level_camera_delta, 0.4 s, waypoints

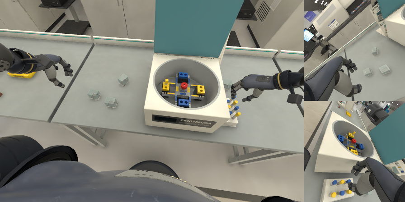R 390 479 318, 0 100 0, -80 0 60, 28, tips 15 25 125, 24 68 126, 6 68 125, -10 40 66, -21 39 59. L -342 386 342, 0 100 1, -6 1 -100, 44, tips 15 -17 124, 24 -76 126, 7 -76 125, -10 -40 66, -21 -39 59. Base. Camera 665, 0 85 53, 100 0 0

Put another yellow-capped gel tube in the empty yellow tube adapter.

R499589497500502500499t500500500i500500500m500500500r500500500l500500500 L500501501500500500499t500500500i500500500m500501500r500500500l501500500 B500500500
